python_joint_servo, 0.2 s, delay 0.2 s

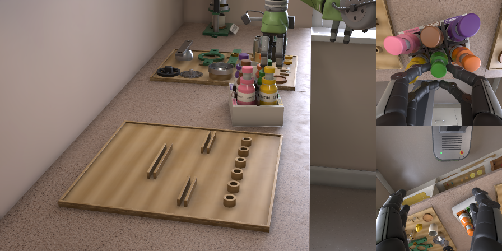R joints -8 -54 89 83 105 165 23, 357 -157 219, 0 0 -100, 0 100 0, 126, tips 18 -74 147, 18 74 147, -18 74 147, -18 -74 147. L joints -24 -3 65 43 132 132 -95, 500 11 144, -1 0 -100, 33 -94 0, 26, tips 19 19 144, 18 -22 145, -18 -7 141, -18 7 141. Torso joints 788. Base. Camera -124 1316 591, 52 -75 -40, -82 -57 0
right.servo_j([-0.148, -0.934, 1.557, 1.441, 1.832, 2.876, 0.409])
right.gripper.move(0.126)
right.move_thumb(0.018, -0.074, 0.147)
right.move_index(0.018, 0.074, 0.147)
right.move_middle(-0.018, 0.074, 0.147)
right.move_ring(-0.018, -0.074, 0.147)
left.servo_j([-0.415, -0.054, 1.128, 0.743, 2.305, 2.306, -1.663])
left.gripper.move(0.026)
left.move_thumb(0.019, 0.019, 0.144)
left.move_index(0.018, -0.022, 0.145)
left.move_middle(-0.018, -0.007, 0.141)
left.move_ring(-0.018, 0.007, 0.141)
torso.move(0.788)
base.move(0.000, 0.000, 0.000)

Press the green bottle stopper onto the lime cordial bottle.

right.servo_j([-0.148, -0.936, 1.555, 1.445, 1.832, 2.876, 0.410])
left.servo_j([-0.414, -0.063, 1.191, 0.722, 2.263, 2.373, -1.709])
left.gripper.move(0.027)
left.move_thumb(0.019, 0.020, 0.143)
left.move_index(0.018, -0.023, 0.144)
left.move_middle(-0.018, -0.008, 0.140)
left.move_ring(-0.018, 0.007, 0.140)
